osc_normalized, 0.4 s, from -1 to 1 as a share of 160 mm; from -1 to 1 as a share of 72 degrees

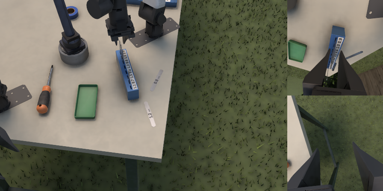R 346 -349 115, 36 35 -87, 65 -76 -4, 75. L 118 120 99, 25 -8 -97, 32 95 1, 22. Camera 898 -306 970, -50 34 -80, 55 83 0

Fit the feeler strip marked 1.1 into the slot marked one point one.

[0.000, 0.000, 0.000, 0.000, 0.000, 0.000, -1.00, -0.005, -0.002, 0.000, -0.002, 0.001, 0.001, 1.00]
